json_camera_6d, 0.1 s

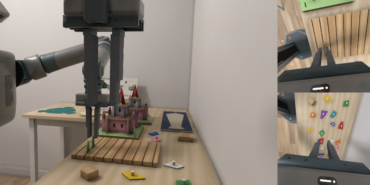R -63 10 374, -3 99 10, 98 5 -21, 30. L -185 169 853, -3 99 11, 98 5 -17, 18. Base. Camera 340, 3 -99 -11
{"right": {"position": [-0.063, 0.010, 0.374], "rotation": [0.213, -0.096, 0.972, 0.977, 0.052, -0.209], "gripper": 0.030}, "left": {"position": [-0.185, 0.169, 0.853], "rotation": [0.170, -0.102, 0.980, 0.985, 0.050, -0.166], "gripper": 0.018}, "base": [0.000, 0.000, 0.000]}

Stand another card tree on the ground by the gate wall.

{"right": {"position": [-0.062, 0.010, 0.373], "rotation": [0.213, -0.095, 0.973, 0.977, 0.052, -0.208], "gripper": 0.030}, "left": {"position": [-0.186, 0.186, 0.855], "rotation": [0.170, -0.103, 0.980, 0.985, 0.049, -0.166], "gripper": 0.018}, "base": [0.000, 0.000, 0.000]}
